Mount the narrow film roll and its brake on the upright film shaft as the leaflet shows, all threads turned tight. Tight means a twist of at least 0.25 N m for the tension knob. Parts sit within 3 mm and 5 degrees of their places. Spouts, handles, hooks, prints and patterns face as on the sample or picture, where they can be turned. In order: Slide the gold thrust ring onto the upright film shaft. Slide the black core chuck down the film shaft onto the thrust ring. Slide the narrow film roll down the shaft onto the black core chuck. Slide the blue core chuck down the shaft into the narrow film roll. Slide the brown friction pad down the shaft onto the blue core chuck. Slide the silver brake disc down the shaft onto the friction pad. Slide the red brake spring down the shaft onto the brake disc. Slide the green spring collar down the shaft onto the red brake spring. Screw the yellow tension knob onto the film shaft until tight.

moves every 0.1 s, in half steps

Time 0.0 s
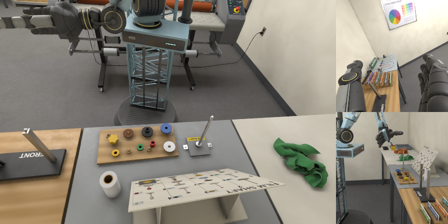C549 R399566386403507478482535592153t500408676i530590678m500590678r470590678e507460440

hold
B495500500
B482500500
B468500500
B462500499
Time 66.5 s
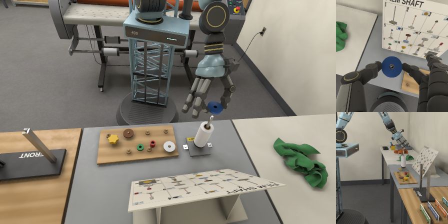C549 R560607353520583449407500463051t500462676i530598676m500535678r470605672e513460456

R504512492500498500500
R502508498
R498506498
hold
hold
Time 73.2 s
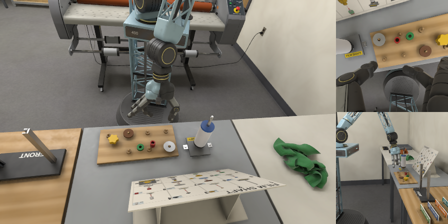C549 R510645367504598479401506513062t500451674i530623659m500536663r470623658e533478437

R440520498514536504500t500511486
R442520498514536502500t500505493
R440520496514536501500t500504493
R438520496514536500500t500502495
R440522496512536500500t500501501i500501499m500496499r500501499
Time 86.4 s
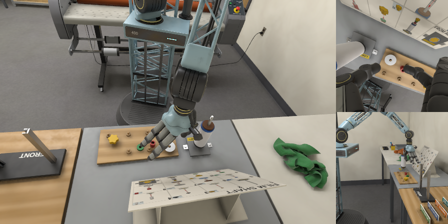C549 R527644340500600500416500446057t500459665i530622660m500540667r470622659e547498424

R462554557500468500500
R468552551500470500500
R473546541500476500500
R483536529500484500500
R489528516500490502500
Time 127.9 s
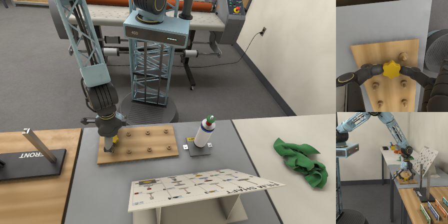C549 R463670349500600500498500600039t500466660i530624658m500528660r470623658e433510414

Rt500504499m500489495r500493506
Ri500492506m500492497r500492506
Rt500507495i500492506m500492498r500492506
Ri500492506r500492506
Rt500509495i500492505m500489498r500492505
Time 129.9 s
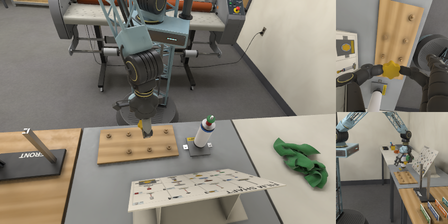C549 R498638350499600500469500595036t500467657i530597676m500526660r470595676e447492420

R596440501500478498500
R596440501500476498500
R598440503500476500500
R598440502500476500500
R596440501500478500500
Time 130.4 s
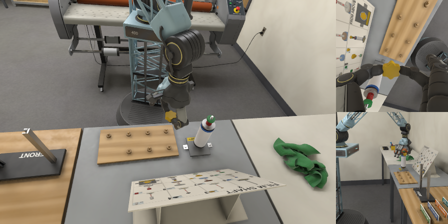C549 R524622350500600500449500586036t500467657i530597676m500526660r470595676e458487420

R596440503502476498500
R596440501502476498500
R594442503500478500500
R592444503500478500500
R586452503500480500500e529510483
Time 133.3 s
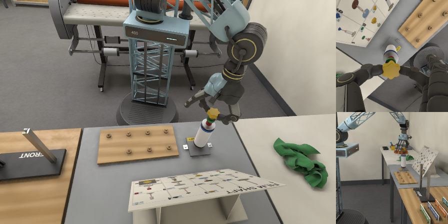C549 R560616351500600500426500567036t500467657i530597676m500526660r470595676e474496409

hold
Rt500506498i500499500m500487494
hold
hold
R500502500500520500500t500507498i500498500
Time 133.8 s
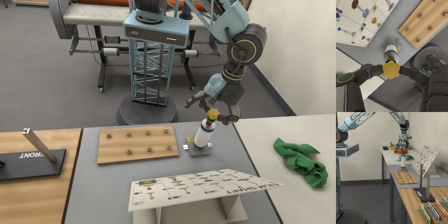C549 R560617351500600500426500567036t500467657i530596676m500526660r470595676e474496409

R500506500500542500500
R500506502498566500500
R502504502500584500500
R502504502500594500500
R502504500500598500500
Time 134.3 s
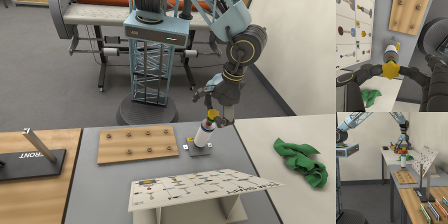C549 R561617351500600500477500597035t500467657i530594676m500525659r470595676e481491412

R502504500500600500500
R502504500500600500500
R502504500500598502500
R502504500500598502500
R502504500500600500500
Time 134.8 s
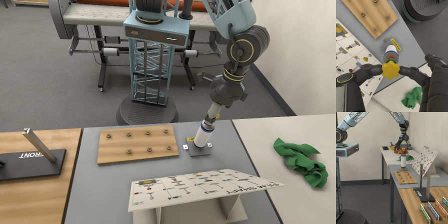C549 R561617351500600500561500579035t500466658i530594676m500525659r470595676e492484418

R502504498500600500500
R502504498500598500500e534490513
R500504498500600500500m500489497
R500504498500602500500
R500504498500602500500
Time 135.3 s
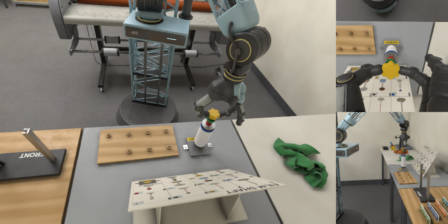C549 R561617350500600500600500502036t500466658i530594676m500525659r470595676e502480423

R500504498500602500500
R500504498502604500500
R500504498502604500500
R498504498500604500500
R498504498500604502500
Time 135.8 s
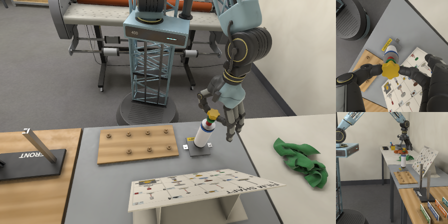C549 R561617350501600500561500421036t500466658i530594676m500525659r470595676e512478427

R498504498500604502500
R498504498500604500500
R498504500500602500500
R498504500500602500500
R498504500500604500500
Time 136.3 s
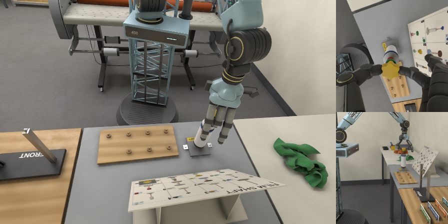C549 R560618350500600500474500403036t500466658i530594676m500525659r470595676e522477432

R498504500500604500500
R498504502502604502500
R498504502502604502500
R500504502500604500500
R500504502500604500500
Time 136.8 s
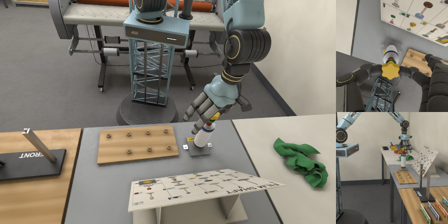C549 R560618350500600500407500463036t500466658i530594676m500525659r470595676e532477437

R500504502500602500500
R500504502500600500500
R500504502500598500500
R502504500502598500500
R502504500502600500500
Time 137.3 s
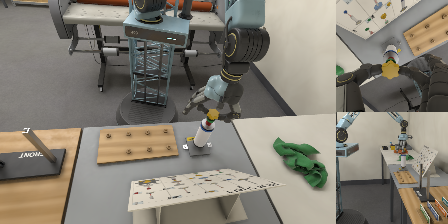C549 R560618351500600500413500550036t500466658i530594676m500525659r470595676e542479442

R502504500500600502500t500509497
R502504500500596502500
R502504500500576500500
R500504500500552500500
R500504500500538500500
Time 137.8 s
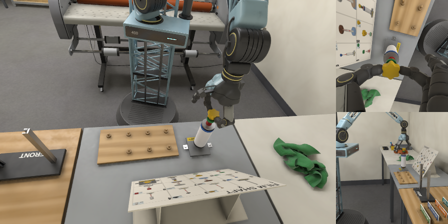C549 R560618351500600500469500595036t500467658i530594676m500526660r470595676e551482446

R500504500500536500500
R500504500500536500500e547524514
R498506500500536500500e585548529
R500504500500528500500e585552529
R500502500
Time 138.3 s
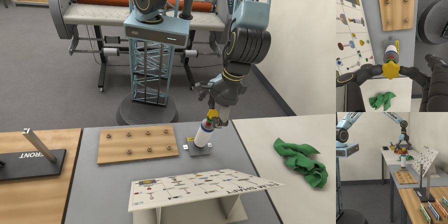C549 R561618351500600500499500600036t500467658i530594676m500526660r470595676e565490450

hold
hold
hold
Rt500504498m500494498e510508504
R500500500t500500501m500499500
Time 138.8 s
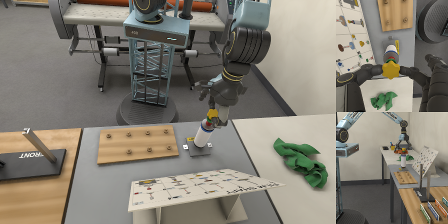C549 R561618351500600500500500600036t500467658i530594676m500526660r470595676e567491451

Rt500499500m500500501
Rm500501500
Rt500499500
R500502500500494500500t500499499i500502499m500501499r500502499
R498502500500462500500t500495501i500504498m500505500r500504498e490494496
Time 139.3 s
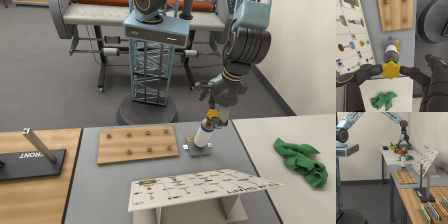C549 R561618351500600500499500600040t500465658i530594676m500528660r470595676e567491451

R496500500500424500500t500491507i500517491m500511504r500515492
R496498498500404500500t500493506i500520489r500520488
R496498498500402500500t500498503i500516490m500505503r500519488
R498500498500402500500t500503499i500515490r500516489
R500500500500402500500t500503498i500510492
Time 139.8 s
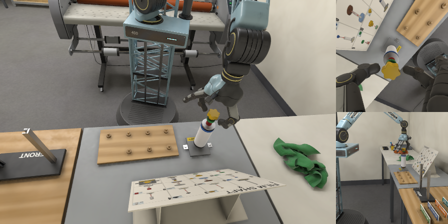C549 R560618351500600500428500569056t500459663i530616664m500537664r470618662e558486448

R498498498500402500500i500508494r500506495
R498500498500402500500i500504497
R500500498500402498500r500501499
R500500498500402498500r500504496
R498498498500402500500e463488485
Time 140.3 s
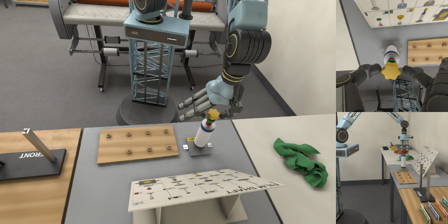C549 R560618350500600500401500487053t500461661i530625657m500537664r470622660e547481443

R500498498500402500500r500504496
R502500500500402500500r500504496
R500500500500402498500
R500500500500402498500
R502500498500402500500
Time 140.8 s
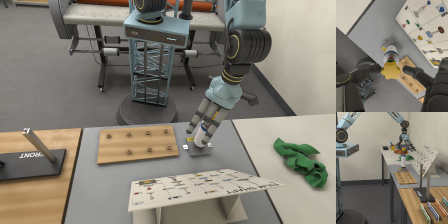C549 R560618350500600500448500414053t500461661i530624657m500537664r470622660e536478439

R502500500500402500500
R502500500502402500500
R500500502502400500500
R502500500500400500500e467496485
R502500502500400498500
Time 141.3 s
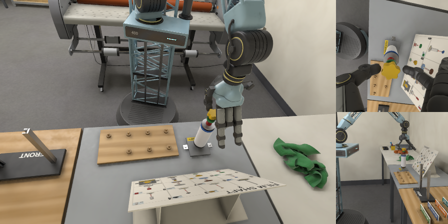C549 R561618350500600500535500406053t500461661i530624657m500537664r470622660e527477434

R500498502500402500500
R498500502500402500500
R500500502500402500500
R500500502502402500500
R500498502502402500500
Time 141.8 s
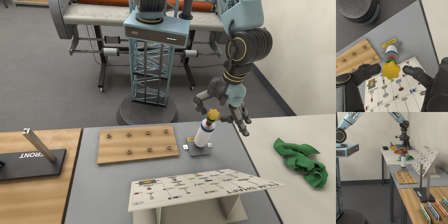C549 R561618350500600500595500469053t500461661i530624657m500537664r470622660e517477430

R500500502500402498500
R500500502500402498500
R498500502500404500500e467506485
R498500500500404500500
R500500502500402500500
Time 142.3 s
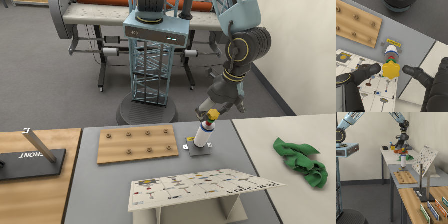C549 R561618351500600500584500554053t500461661i530624657m500537664r470622660e507479426

R498500500500402500500
R498500500500402500500
R498500500502402500500
R498500500502406500500
R498500500500438498500
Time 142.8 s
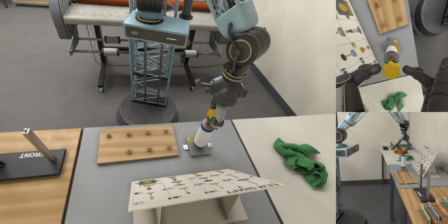C549 R561618351499600500511500599053t500461661i530624657m500537664r470622660e497482420

R500500502500476498500
hold
hold
Rt500502498m500498498r500503497
Rt500505496m500495496
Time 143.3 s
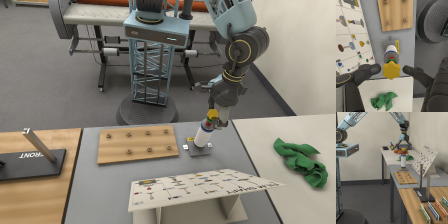C549 R561618351500600500500500600053t500461661i530624657m500537663r470622660e495483420

Rt500508497m500492497
Rt500510498m500490498
Rt500509499m500489499
Rt500495502m500495499
Rt500496501m500497498r500503497
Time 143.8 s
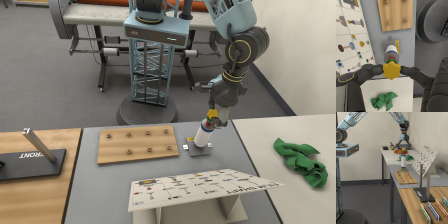C549 R561618351500600500500500600037t500467659i530624657m500528661r470621660e495483420

Rt500499500i500497503m500494497r500500499
R500500498500504500500t500504499i500492506m500491496r500496503
R500498498500536500500i500491508r500493505
R500498498500572500500t500504497i500492506m500490496r500494504
R500498498500594502500t500506497i500492506m500488496r500497502
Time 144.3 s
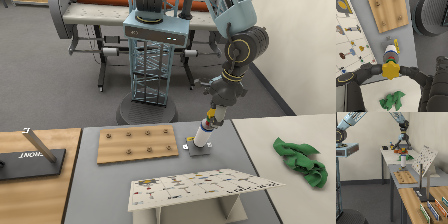C549 R561618351500600500525500597037t500466659i530616664m500526660r470609669e498481421

R500498498500600502500i500492505m500488496r500499500e549484522
R500498498500600500500t500506497i500492505
R500498498500600500500i500492505
R498498496500600500500i500492505
R498498498500598502500i500492504r500505497
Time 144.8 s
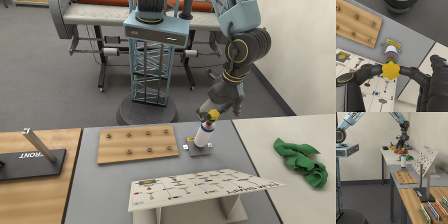C549 R561618351500600501591499541036t500467658i530604672m500526660r470602674e509478426

R498498498498598502500
R498498498500598500500
R498498498500598500500i500496502
R498498498500598502500
R498498500500600502500
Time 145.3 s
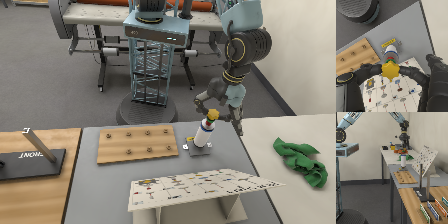C549 R561618350500600500589500455036t500466658i530596676m500526660r470607671e519477430

R496498500500600500500
R496498500500598500500
R498498502500598502500
R498498502500598502500e545502520
R498498502500598500500
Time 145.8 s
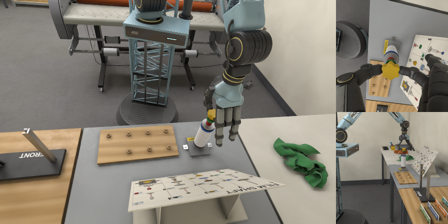C549 R561618350500600500520500402036t500466658i530595676m500525660r470607671e528477435

R498498502500598500500
R498498502500598500500
R500498502500598500500
R500498502500598500500
R500498502500598500500
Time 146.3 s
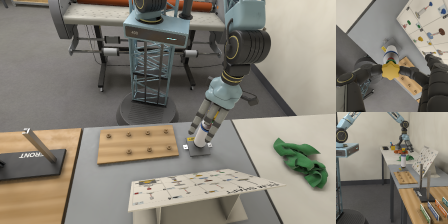C549 R560618350500600500436500423036t500466658i530595676m500525660r470607671e538479439

R502498502500598500500e545512520
R502496502500598500500
R502496502500598500500
R502498500500598500500
R502498500500598500500
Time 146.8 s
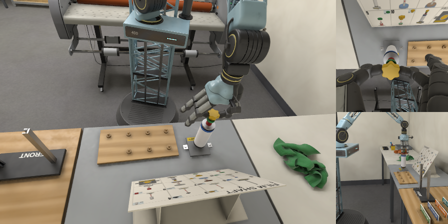C549 R560618350500600500400500501036t500466658i530595676m500526660r470607671e549482444

R504498500500598500500
R504498500500598500500
R504498498500598500500
R502498498500598500500e549526516
R502498498500598500500t500505498m500488495
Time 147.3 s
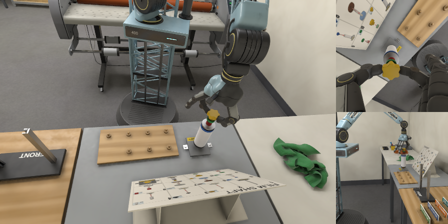C549 R560618351500600500438500578036t500467658i530595676m500526660r470607671e560487448

R504498498500598500500
R502498496500596500500
R502498496500570500500
R502498496500532500500
R500498496
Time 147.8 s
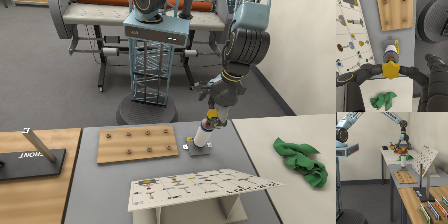C549 R561618351500600500501500600036t500467658i530595676m500526660r470607671e568492451

hold
hold
R500496496t500502499m500495498e506506504
Rt500499500m500499500e514510506
R500496496m500501500
